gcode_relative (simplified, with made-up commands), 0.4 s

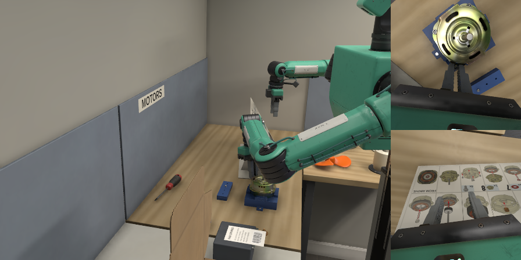R 267 -511 1071, 0 1 -100, 0 100 1, 50. L 417 -132 923, -8 15 -99, 87 50 1, 8. Base. Camera 660 1187 1563, -1 -95 -32, -100 1 0

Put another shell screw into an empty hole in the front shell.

T2 G91 G1 X-0.6 Y0.8 Z-3.4 A-0.5 B0.0 C-0.5 S5.3
